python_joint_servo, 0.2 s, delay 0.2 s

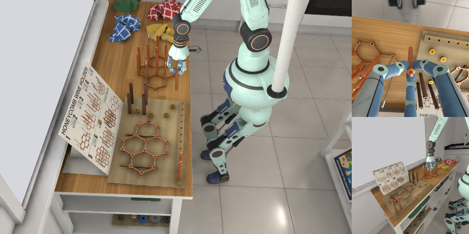R joints -1 8 133 1 31 -57, 325 10 175, 0 1 -100, 54 84 1, 10, tips 0 -12 146, 12 7 146, -11 7 146. Torso joints 268. Base. Camera 570 1184 1189, -14 -65 -75, -99 15 6
arm.servo_j([-0.020, 0.134, 2.315, 0.017, 0.545, -0.999])
arm.gripper.move(0.010)
arm.move_thumb(0.000, -0.012, 0.146)
arm.move_index(0.012, 0.007, 0.146)
arm.move_middle(-0.011, 0.007, 0.146)
torso.move(0.268)
base.move(0.000, 0.000, 0.000)

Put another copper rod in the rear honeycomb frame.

arm.servo_j([0.257, 0.144, 2.306, 0.060, 0.556, -1.243])
arm.gripper.move(0.000)
arm.move_thumb(0.000, -0.003, 0.142)
arm.move_index(0.001, 0.002, 0.140)
arm.move_middle(-0.001, 0.001, 0.140)
